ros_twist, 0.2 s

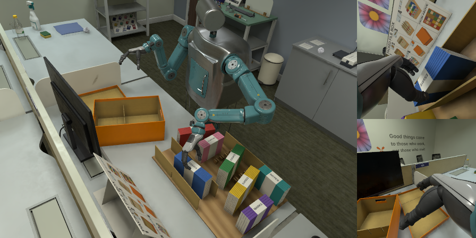R 495 -222 1062, 56 45 -70, 71 -69 12, 96, tips 15 -12 123, 21 106 124, 4 106 125. L 459 501 922, -11 44 -89, -97 -26 -1, 64, tips 15 -7 124, 21 -86 125, 4 -86 126. Base. Camera 957 1132 1862, -40 -64 -65, -88 48 7

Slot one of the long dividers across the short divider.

right_twist: {linear: {x: 0.000, y: 0.000, z: 0.000}, angular: {x: 0.00, y: 0.00, z: 0.00}}
right_gripper: {position: 0.096}
right_thumb: {thumb_x: 0.000, thumb_y: 0.000, thumb_z: 0.000}
right_index: {index_x: 0.000, index_y: 0.000, index_z: 0.000}
right_middle: {middle_x: 0.000, middle_y: 0.000, middle_z: 0.000}
left_twist: {linear: {x: 0.003, y: -0.003, z: -0.067}, angular: {x: 0.00, y: 0.00, z: 0.00}}
left_gripper: {position: 0.059}
left_thumb: {thumb_x: 0.000, thumb_y: -0.026, thumb_z: 0.000}
left_index: {index_x: 0.000, index_y: 0.020, index_z: 0.000}
left_middle: {middle_x: 0.000, middle_y: 0.017, middle_z: -0.001}
cmd_vel: {linear: {x: 0.000, y: 0.000}, angular: {z: 0.00}}
